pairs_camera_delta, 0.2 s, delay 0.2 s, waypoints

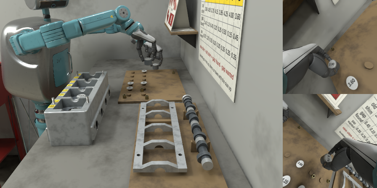R 29 -163 1112, 6 93 37, 100 -5 -3, 17, tips 15 25 124, 15 69 125, 7 44 63. L 81 -172 1396, 6 93 37, -98 -1 19, 18, tips 15 -24 124, 16 -69 125, 7 -45 63. Base. Camera 430, -4 -93 -38

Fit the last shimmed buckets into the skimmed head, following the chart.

R: position x=-85 y=+25 z=-50 rotation rx=+0.4 ry=-0.2 rz=+0.1 grip=-16 thumb thumb_x=+1 thumb_y=+12 thumb_z=-2 index index_x=+1 index_y=-12 index_z=-3 middle middle_x=+0 middle_y=+0 middle_z=+0 | L: position x=+0 y=+0 z=+0 rotation rx=-0.1 ry=-0.1 rz=+0.0 grip=-14 thumb thumb_x=+1 thumb_y=-12 thumb_z=-3 index index_x=+2 index_y=+12 index_z=-3 middle middle_x=+0 middle_y=+0 middle_z=+0
